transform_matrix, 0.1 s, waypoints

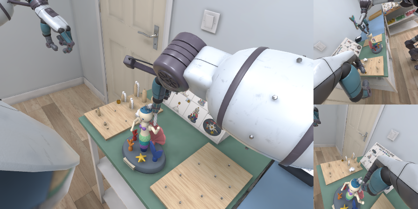R 579 163 250, -5 18 -98, 83 55 6, 0, tips 22 45 153, 24 69 155, 9 55 79. L 481 645 273, 1 0 -100, -49 87 0, 14, tips 24 -34 133, 26 -83 135, 9 -54 92. Camera 239 -167 609, 57 56 -60, 74 -67 8
right matrix: -0.553 0.831 -0.054 0.579 0.813 0.553 0.182 0.163 0.181 0.056 -0.982 0.250; gripper: 0.000; thumb: 0.022 0.045 0.153; index: 0.024 0.069 0.155; middle: 0.009 0.055 0.079
left matrix: -0.874 -0.487 0.005 0.481 -0.487 0.874 -0.002 0.645 -0.004 -0.005 -1.000 0.273; gripper: 0.014; thumb: 0.024 -0.034 0.133; index: 0.026 -0.083 0.135; middle: 0.009 -0.054 0.092

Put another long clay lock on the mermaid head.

right matrix: -0.550 0.833 -0.052 0.579 0.815 0.550 0.182 0.163 0.180 0.058 -0.982 0.246; gripper: 0.001; thumb: 0.022 0.056 0.150; index: 0.026 0.059 0.152
left matrix: -0.874 -0.485 0.010 0.481 -0.485 0.874 -0.002 0.645 -0.008 -0.007 -1.000 0.273; thumb: 0.024 -0.035 0.133; index: 0.026 -0.082 0.135
